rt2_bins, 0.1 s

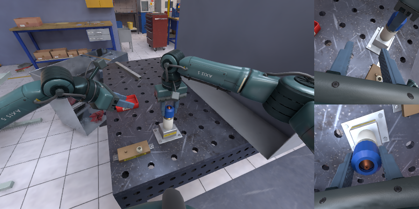R 517 0 148, -1 0 -100, -37 93 1, 42. L 474 156 218, 54 -54 -65, -70 -71 0, 44. Base. Head 6 39. Camera 115 8 505, 77 8 -63, 10 -100 0

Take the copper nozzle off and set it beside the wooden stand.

0 128 128 136 128 128 128 184 129 124 128 128 128 128 159 128 128 128 128 128
